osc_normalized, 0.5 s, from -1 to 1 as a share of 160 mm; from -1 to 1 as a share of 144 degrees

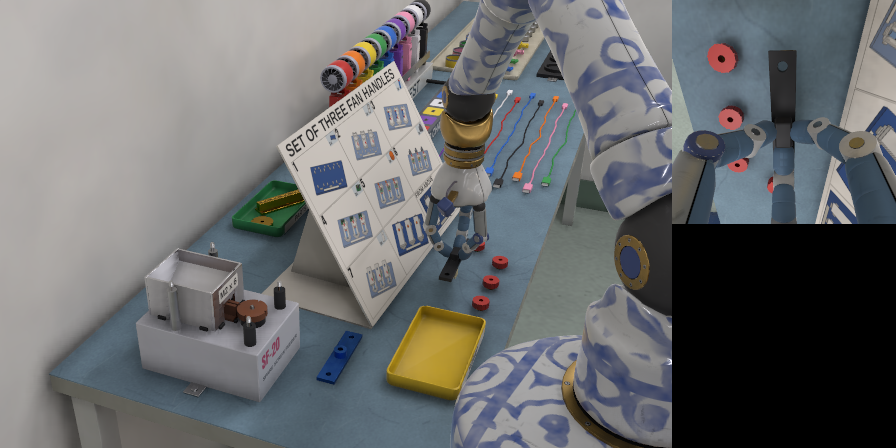R 430 -338 64, -1 0 -100, 95 -30 -1, 12, tips 0 -15 146, 13 7 146, -11 6 146. Base. Camera -33 666 714, 50 -72 -49, -82 -57 0

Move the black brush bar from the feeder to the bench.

[0.003, 0.005, -0.059, 0.001, 0.001, 0.003, 1.00, 0.000, -0.019, 0.006, 0.016, 0.011, 0.010, -0.024, 0.010, 0.010, 0.000, 0.000, 0.000]
